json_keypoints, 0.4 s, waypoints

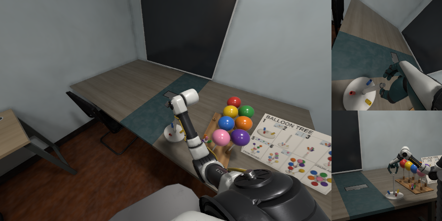R 513 -317 244, 2 -5 -100, 99 -10 3, 32, tips 15 24 124, 24 70 125, 7 70 126, -10 40 65, -21 39 59. Base. Camera 73 -38 750, 66 -30 -69, -42 -91 0
{"arm": {"points": [510.8, -311.2, 363.4, 487.7, -314.2, 242.8, 539.0, -319.5, 244.2], "thumb": [15.1, 23.5, 124.1], "index": [23.8, 69.9, 125.2], "middle": [6.5, 70.4, 125.6], "ring": [-10.1, 40.1, 64.8], "little": [-21.1, 38.6, 58.9]}, "base": [0.0, 0.0, 0.000]}

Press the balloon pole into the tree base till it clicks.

{"arm": {"points": [534.1, -320.4, 370.0, 507.6, -318.4, 250.1, 559.1, -323.8, 249.8], "thumb": [15.3, 23.3, 124.1], "index": [24.0, 69.5, 125.3], "middle": [6.6, 70.5, 125.6], "ring": [-10.1, 40.1, 66.0], "little": [-21.1, 38.8, 58.5]}}
